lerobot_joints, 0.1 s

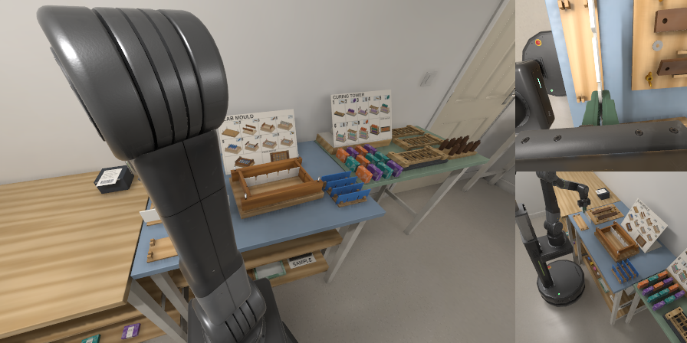R joints -27 12 107 0 60 -63, 384 95 1002, 0 0 -100, 100 0 0, 3. Torso joints 437. Base. Camera -87 -22 1490, 76 -20 -62, -26 -97 0
{"j1.pos": -27.3, "j2.pos": 12.5, "j3.pos": 107.4, "j4.pos": 0.2, "j5.pos": 60.1, "j6.pos": -63.0, "grip.pos": 3, "t1.pos": 436.9, "forward.pos": 0.0, "left.pos": 0.0, "turn_left.pos": 0.0}

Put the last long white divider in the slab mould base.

{"j1.pos": -19.1, "j2.pos": 11.3, "j3.pos": 105.0, "j4.pos": 0.1, "j5.pos": 63.7, "j6.pos": -71.6, "grip.pos": 0, "t1.pos": 436.9, "forward.pos": 0.0, "left.pos": 0.1, "turn_left.pos": 0.0}
